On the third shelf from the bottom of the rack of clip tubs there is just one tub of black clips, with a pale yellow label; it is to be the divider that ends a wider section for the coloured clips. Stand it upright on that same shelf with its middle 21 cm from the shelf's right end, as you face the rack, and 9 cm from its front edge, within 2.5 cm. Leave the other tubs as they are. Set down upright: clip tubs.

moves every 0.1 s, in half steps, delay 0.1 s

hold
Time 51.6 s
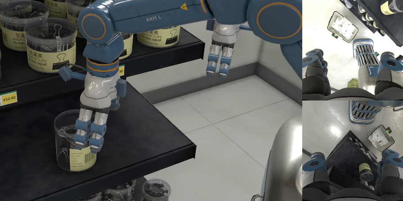C533 R558646532500600500472500404114t500428616i515570617m485570617e623553545 L488645454500600500528500596115t500572616i515429617m485429617e556566427

Lt500501499i500499499m500499499
Lt500507496i500493496m500493496
Lt500514490i500485491m500485491
Lt500517486i500482487m500482487
Lt500514488i500485488m500485488
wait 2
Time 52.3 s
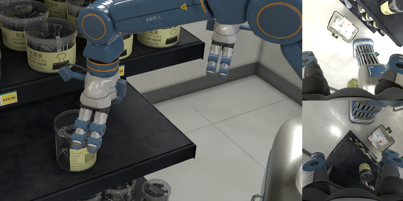C533 R558646533500600500472500404114t500428616i515570617m485570617e623553545 L488645454500600500528500596115t500587605i515414608m485414608e556566427

Lt500502498
hold
L502510507503502505500
L504526517506504510500
L507544529510506517500
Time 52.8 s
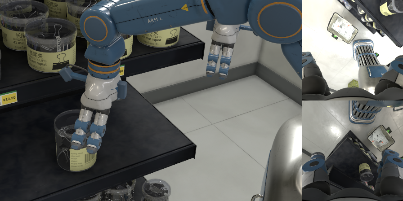C533 R557646533500600500472500404114t500428616i515570617m485570617e623553545 L488647455498600501529499596115t500591600i515412606m485412606e557566427

L509562539515508522500
L511572546518510527500
L511574546519512530500
L509572546519512530500
L508570543519512530500
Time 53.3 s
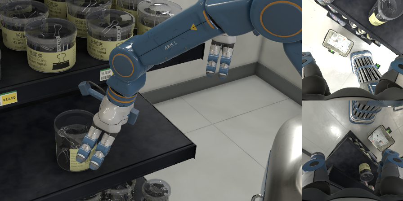C533 R557646533500600500472500404114t500428616i515570617m485570617e623553545 L491665466476596517538493592115t500591600i515412606m485412606e557565426

L508566543519512530500
L508564543519512530500
L506560541519510530500
L504558540519510530500
L503554538519512532500e465546559
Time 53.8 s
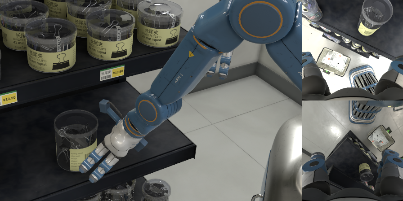C533 R557646533500600500472500404114t500428616i515570617m485570617e623553545 L492682478455581537550489586115t500591600i515412606m485412606e552571435

L501550535519512532500
L499544535519512530500
L496542532519510530500
L494538532519510530500
L494534532519512530500
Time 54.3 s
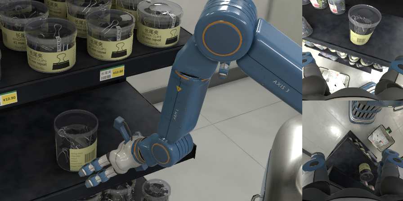C533 R557646533500600500472500404114t500428616i515570617m485570617e623553545 L492697488439556556563491577115t500591600i515412606m485412606e538591448

L492530531519512532500e467580518
L491526529519512530500e473580518
L487520526517510529500
L486516523518510527500
L489510520515510522500
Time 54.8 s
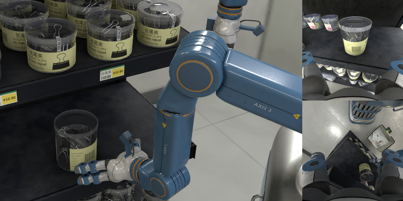C533 R557646533500600500472500404114t500428616i515570617m485570617e623553545 L489703496434530569571497570115t500591600i515412606m485412606e532608451

L490506514512506517500
L494502509507504512500
hold
hold
hold
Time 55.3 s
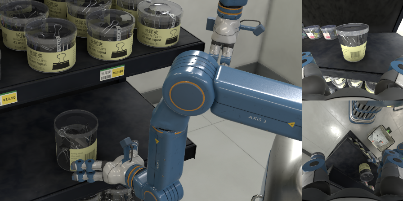C533 R557646533500600500472500404114t500428616i515570617m485570617e623553545 L487704498435517574575500566115t500591600i515412606m485412606e530618451

hold
L493502511
L482504522
L467508539
L456510553
L453512556e507524531
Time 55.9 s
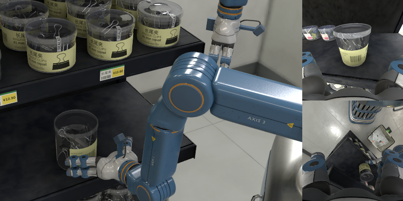C533 R557646533500600500472500404114t500428616i515570617m485570617e623553545 L482706505435517574575500566115t500591600i515412606m485412606e530620453

L456510553
L462510546
L468508535
L477506525
L485502517
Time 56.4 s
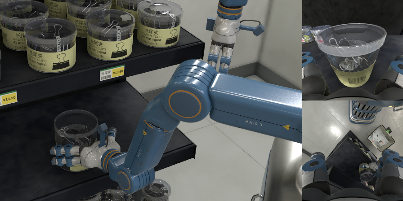C533 R557646533500600500472500404114t500428616i515570617m485570617e623553545 L471708517435517574575500566115t500591600i515412606m485412606e531627459

L494502509
hold
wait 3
Lt500497503i500500499m500500499
Lt500492508i500505504m500505504
Lt500489510i500509506m500509506
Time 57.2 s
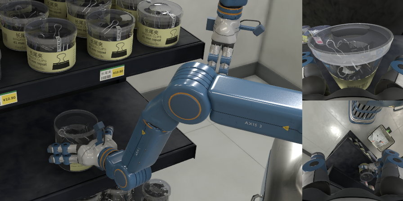C533 R557646533500600500472500404114t500428616i515570617m485570617e623553545 L470709519435518574575500566115t500590601i515413606m485413606e532629460

Lt500489509
Lt500488508
Lt500489507i500505502m500505502
Lt500488505i500508504m500508504
Lt500490503i500512503m500512503
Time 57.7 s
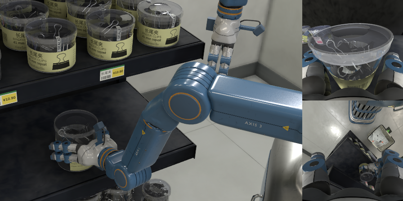C533 R557646533500600500472500404114t500428616i515570617m485570617e623553545 L470709519435518574575500566115t500576613i515424615m485424615e532629460

Lt500489501i500513501m500515501
Lt500487500i500500499
Lt500489500m500507498
Lt500497501i500501500m500498500
Lt500493503i500512503m500505503
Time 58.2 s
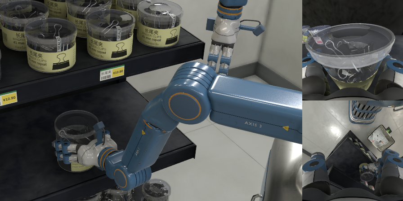C533 R557646533500600500472500404114t500428616i515570617m485570617e623553545 L470709519435518574575500566105t500562615i515431617m485437617e532629460

Lt500486504i500519504m500513504
Lt500483503i500517503m500516503
L500496500t500482502i500516502m500515502
L500494500
L500490500
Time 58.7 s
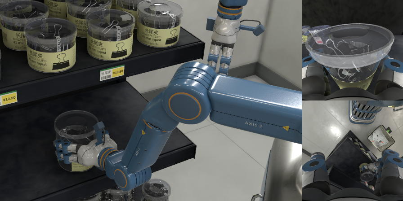C533 R557646533500600500472500404114t500428616i515570617m485570617e623553545 L470709518435518574575500566098t500560617i515439619m484440619e532629460

L502484500
L502480500
L500482500
L500488500
hold
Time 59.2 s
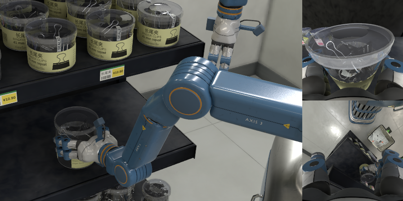C533 R557646533500600500472500404114t500428616i515570617m485570617e623553545 L470705518435518574575500566100t500561617i515438618m484439619e532625460

hold
hold
L509496504
L518496509m502515502
L529494516
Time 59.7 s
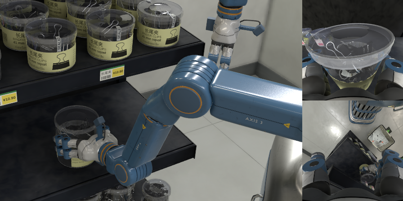C533 R557646533500600500472500404114t500428616i515570617m485570617e623553545 L470705519435518574575500566102t500562616i515437618m484438618e532625460

L538494522
L549494527e512486526
L558496531e515486531
L560496534e515490531
L556496533
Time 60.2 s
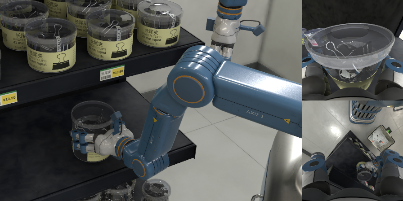C533 R557646533500600500472500404114t500428616i515570617m485570617e623553545 L482704525435518574575500566102t500562616i515437618m485438618e534622465

L551500527
L546504524
L538506520
L531510516
L522514512
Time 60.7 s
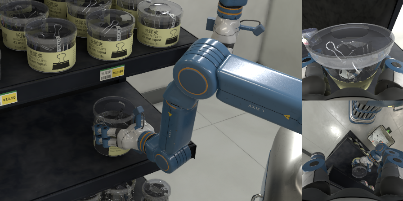C533 R557646533500600500472500404114t500428616i515570617m485570617e623553545 L495705533435518574575500566102t500562616i515437618m485438618e537621471

L513516507
L505514503
L502510500
hold
L500500498
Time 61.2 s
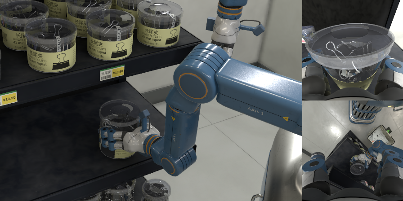C533 R557646533500600500472500404114t500428616i515570617m485570617e623553545 L498709535435518574575500566102t500562616i515437618m485438618e538625473

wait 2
Lt500491502i500508502m500508502
Lt500499500i500501500m500501500
Lt500501500i500499500m500499500
Lt500501500i500498500m500498500
Lt500502501i500498501m500498501
Lt500502501i500498501m500497501
Lt500507499i500492497m500492498
Lt500514494i500486492m500487494
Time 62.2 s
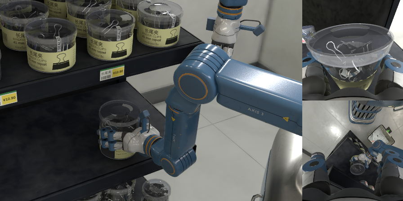C533 R557646533500600500472500404114t500428616i515570617m485570617e623553545 L498709534435518574575500566110t500566616i515433618m485434618e538625473

Lt500518490i500481488m500482490
Lt500519486i500481486m500480486
Lt500515487
Lt500509491
hold
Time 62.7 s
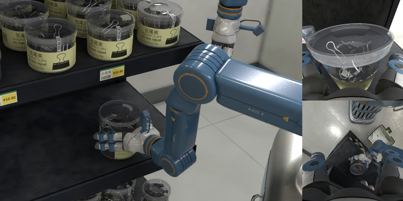C533 R557646533500600500472500404114t500428616i515570617m485570617e623553545 L498709534435518574575500566115t500587605i515413606m485413607e538625473

hold
L503498497m500497497
L509496488m500497497
L520494478
L529492468
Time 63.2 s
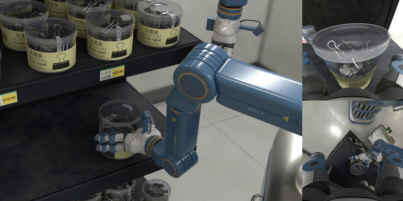C533 R557646533500600500472500404114t500428616i515570617m485570617e623553545 L499709533435518574575500566115t500587604i515411605m485411605e538625472

L537490458e498486493
L546488448e498482491
L551486443e495484486
L550486442e494490484
L541486453e495492488
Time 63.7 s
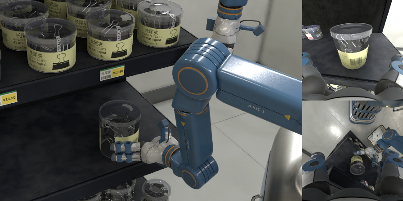C533 R557646533500600500472500404114t500428616i515570617m485570617e623554545 L512705518435518574575500566115t500587604i515411605m485410604e536619469

L529492468e497496495
L517496482
R502500500 L508500492
hold
hold
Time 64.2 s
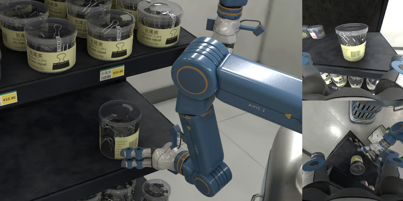C533 R558646533500600500472500404114t500428616i515570617m485570617e623553546 L516704513435518574575500566115t500587604i515411605m485410604e536619468

hold
hold
hold
hold
hold
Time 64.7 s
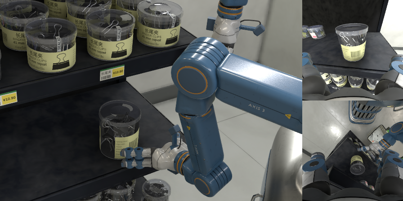C533 R558646533500600500472500404114t500428616i515570617m485570617e623553545 L516704513435518574575500566115t500587604i515411605m485410604e536619468

hold
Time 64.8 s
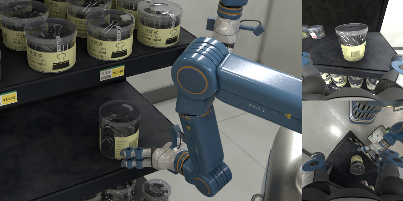C533 R558646533500600500472500404114t500428616i515570617m485570617e623553545 L516704513435518574575500566115t500587604i515411605m485410604e536619468

hold
hold
hold
hold
hold
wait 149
done
